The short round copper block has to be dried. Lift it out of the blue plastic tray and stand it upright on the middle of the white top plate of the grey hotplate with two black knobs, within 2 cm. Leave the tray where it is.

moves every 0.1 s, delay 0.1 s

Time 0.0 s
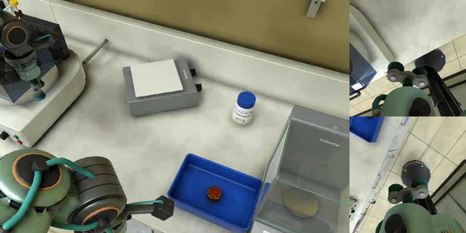C550 R475631288500600499534499406040e458556218 L407642390500600499535499406040e414551324

hold
L506501497500497500500
L517502493500492500500
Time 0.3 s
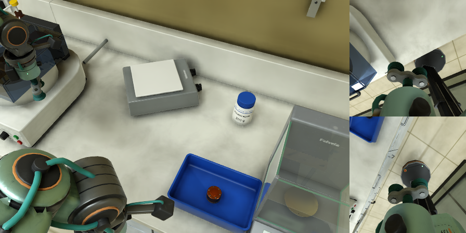C550 R475631288500600499534499406040e458556218 L407642390500600499535499406040e414551324

L529503488500488500500
L539503484500486500500
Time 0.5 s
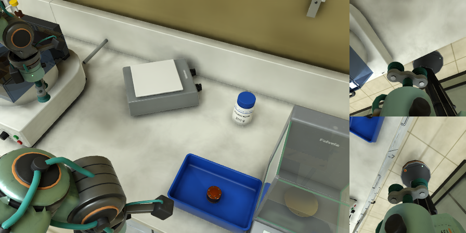C550 R474631288500600499534499406040e458556218 L411643388500600499542499409040e415551322

L546505481500486500500
L550506480500485500500
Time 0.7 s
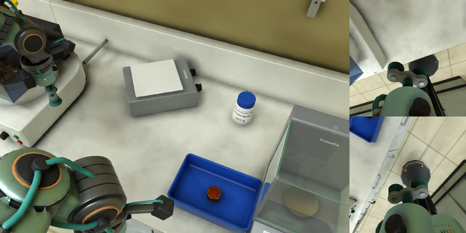C550 R475631288500600499534499406040e458556219 L420644385500600499551499414040e416552319

L551508479500485499500
L551509479500484499500
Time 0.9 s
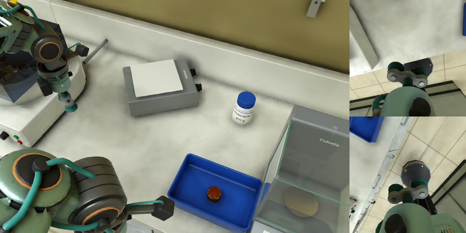C550 R475631288500600499534499406040e458556219 L430645380499600499560500420040e419553316

L551510479500484499500
L551510479500483499500
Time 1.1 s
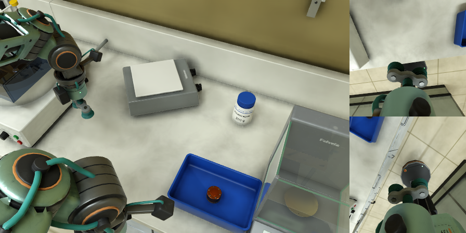C550 R475631288500600499534499406040e458556219 L441647376499600499569500427040e421554314

L551512479500483499500
L551513480500483499500
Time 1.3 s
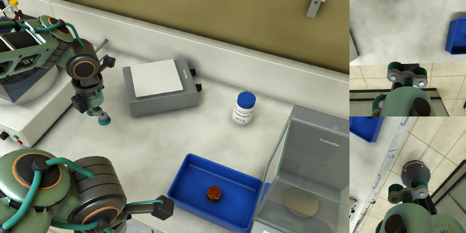C550 R475631288500600499534499406040e458556219 L452649372500600500577500436040e423555312

L550514480500483499500e515514502
L550515480500482499500e516516503
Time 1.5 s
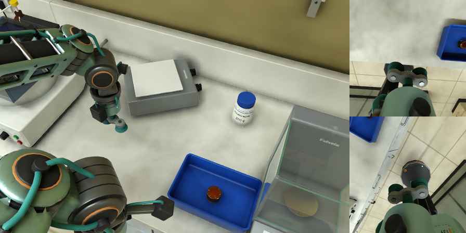C550 R475631288500600499534499406040e458556219 L462652367500600500584500446040e425558312

L550517480500482499500
L550518480500483499500
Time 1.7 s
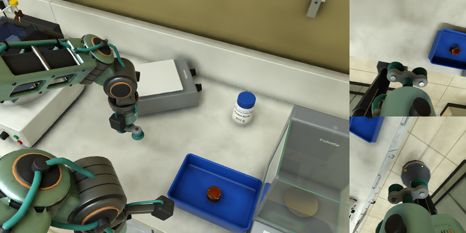C550 R475631288500600499534499406040e458556219 L473655363500600500590500457040e429561313

L549520481500483499500
L548522482500483499500
